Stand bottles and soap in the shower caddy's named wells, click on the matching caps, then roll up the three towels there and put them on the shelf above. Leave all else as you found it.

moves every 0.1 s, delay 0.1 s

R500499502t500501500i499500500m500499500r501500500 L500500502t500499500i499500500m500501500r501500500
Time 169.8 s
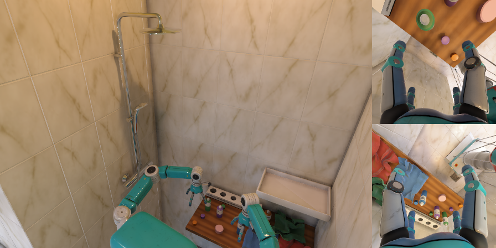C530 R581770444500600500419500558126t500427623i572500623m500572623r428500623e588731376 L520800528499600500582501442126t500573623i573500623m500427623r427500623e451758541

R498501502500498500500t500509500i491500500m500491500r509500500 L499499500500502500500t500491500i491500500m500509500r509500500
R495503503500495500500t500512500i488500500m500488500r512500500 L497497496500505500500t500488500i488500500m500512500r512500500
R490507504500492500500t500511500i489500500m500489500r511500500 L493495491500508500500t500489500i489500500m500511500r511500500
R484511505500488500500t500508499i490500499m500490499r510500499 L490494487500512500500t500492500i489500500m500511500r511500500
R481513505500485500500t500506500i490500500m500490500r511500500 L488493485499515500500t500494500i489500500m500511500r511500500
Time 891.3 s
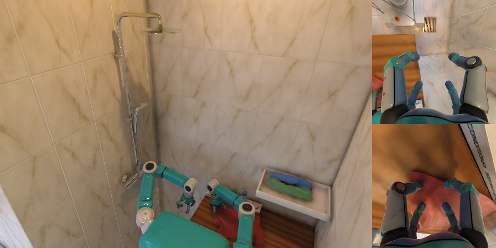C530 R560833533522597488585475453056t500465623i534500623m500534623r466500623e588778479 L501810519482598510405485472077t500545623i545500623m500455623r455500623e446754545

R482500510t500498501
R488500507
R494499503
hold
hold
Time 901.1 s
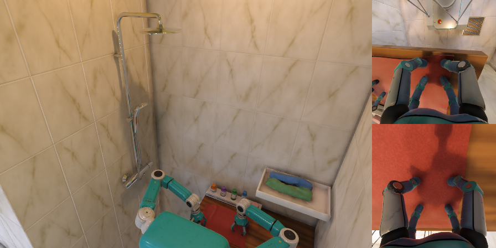C530 R592835493501600500525500403072t500457623i543500623m500542623r457500623e637783437 L525834499521597488406517472039t500526623i526500623m500474623r474500623e456775548

R499500490500503501500
R499500490500504501500
R499500490500504500500 Lr498500500
R499500490500503500500m500502500
R500500492500503500500
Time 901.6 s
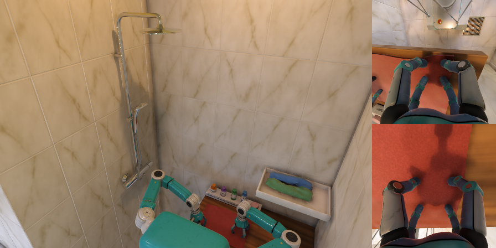C530 R592835489500600500520500402072t500457623i543500623m500542623r457500623e638783434 L525834499521597488406517472039t500526623i526500623m500474623r474500623e456775548

R500500494
hold
Rm500502501
Lr498500501
hold
R500499499t500504500i496500500m500497500r504500500 Lt500504500i503500500m500498500r496500501
R499494499t500512500i488500500m500488500r512500500 L499499500
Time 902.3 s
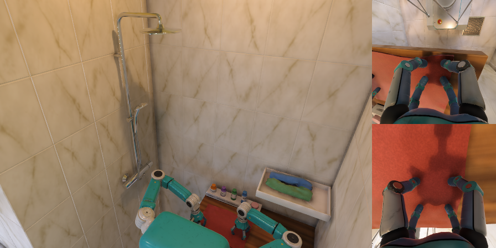C530 R592835487500600500518500402069t500459623i542500623m500542623r459500623e638783433 L525834498521597488406517472040t500527623i527500623m500473623r473500623e456775548

R498487501t500512500m500488500 L499498500t500505500i502500500
R494481507500499500500m500491500r508500500 L499496500501500501500r496500501
R489479512500498500500t500505499i493500499m500493499r507500499 L500494499r496500501
R484484518500498500500t500503500i497500500m500496500r503500500 L500493499t500501501
R480492522500498499500t500503499i497500499m500496499r503500499 L500493499500500501500t500498499i496500499m500505498r505500498
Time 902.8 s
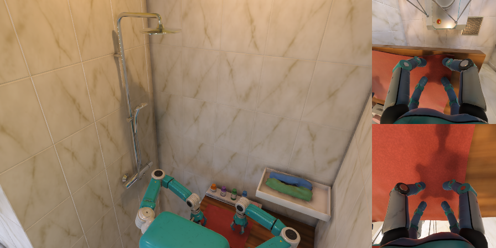C530 R586827494500600500520500402045t500471623i530500623m500529623r470500623e635780439 L525832499520597489405516472046t500531623i528500623m500472623r469500624e457773548

R478496525500498499500t500506499i492500498m500492498r508500498 L499493500t500493498i491500497m500510497r512500496
R478496525500498499500t500501500i498500500m500498500r502500500 L499493500501500501500t500498500i498500500m500502500r504500499
R479496524500498499500t500504499i494500499m500494498r506500499 L499493499i503500501m500496501r498500501
R479496524500498499500t500498501i503500501m500504501r497500501 L498494498501500501500
R478496524500498500500t500498501i503500501r497500501 L497495499i504500501
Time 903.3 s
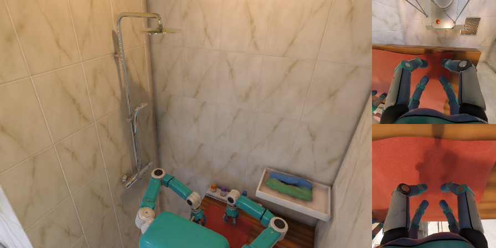C530 R575826508502600499524499403038t500474623i526500622m500525622r474500622e625779455 L524830499518598490405515472042t500528623i527500623m500473623r473500623e457771547

R478496524500498500500t500497501 L497495500501500501500
R478496524500498499500 L496495500501500502500r499500500
R478496524 L496496499501500503500
R478497524500498499500 L495497499501500502500
R478498524 L495497499501500502500
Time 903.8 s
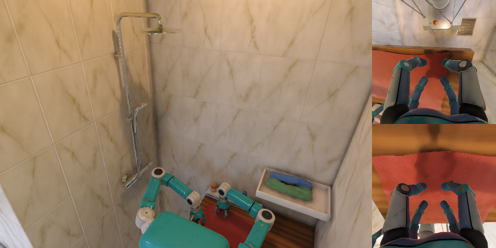C530 R564825521503600498527497404043t500472623i528500623m500528623r472500623e611778468 L522828499515599492405512472043t500529623i528500623m500472623r472500623e457769547

R477499523500499499500 L495497499501500502500
R476500522500500498500 L495498499501500502500
R476502522500500498500 L494498499501500502500
R475502522500500498500 L494498499501500502500
R476502521499500498500 L494497499502500502500
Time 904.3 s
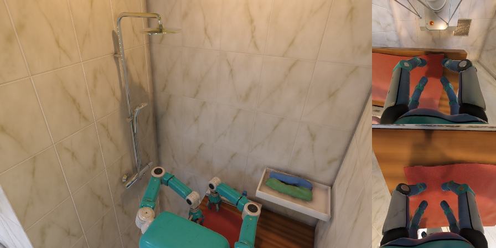C530 R553826533506600497527495404043t500472623i528500623m500528623r472500623e593776477 L519828499511599493404509472043t500529623i528500623m500472623r472500623e457767547

R477501520 L495497500
R481501516500500499500 L496498500501500501500
R487501511 L497499499
R493499506501500499500 L498499499500500501500
hold
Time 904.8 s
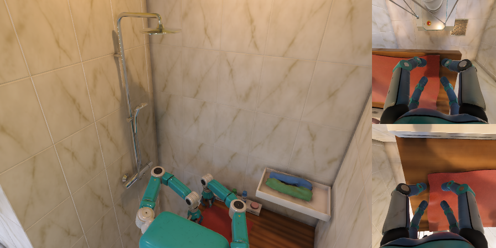C530 R544827541508600496527494404043t500472623i528500623m500528623r472500623e577776481 L518827499509599495404507472043t500529623i528500623m500472623r472500623e457767547

L500498499
hold
hold
hold
R500502499 L500502500
R501505499 L500505500501500501500
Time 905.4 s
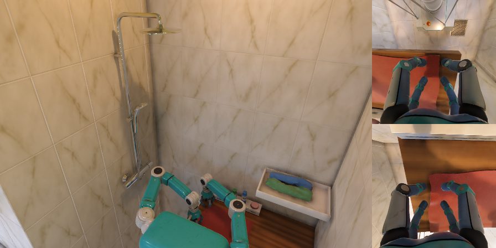C530 R544827541508600496527494404043t500472623i528500623m500528623r472500623e577776481 L518827499509599495404507472043t500529623i528500623m500472623r472500623e457767547

R501508500 L500508501501500502500
R501511500 L501510502502500502500
R501513499 L501513501501500502500
R501512499 L500513499
R500509499 L500509499
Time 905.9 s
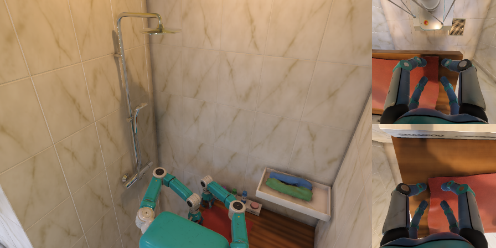C530 R545833541508600496527494404043t500472623i528500623m500528623r472500623e578779481 L518833500506600496404504472043t500529623i528500623m500472623r472500623e460770547

R499506499 L500506499
R500503499
hold
hold
Lm500503501r503500501
hold
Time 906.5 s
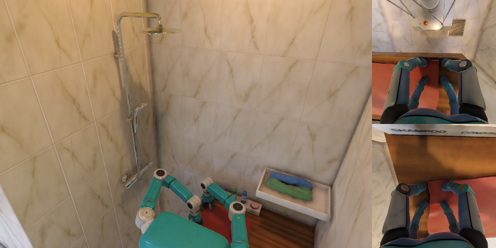C530 R545835541508600496527494404043t500472623i528500623m500528623r472500623e578780481 L518836500506600496404504472042t500529623i528500623m500473623r473500624e460772547

Lm500503501r503500501
Lm500503501r503500501
Lm500503501r504500501
Lm500504501
Lr504500501
Rm500501501 Lm500504501
Rr499500501 Lr504500500
Lm500504500r504500500
L499501499m500504500
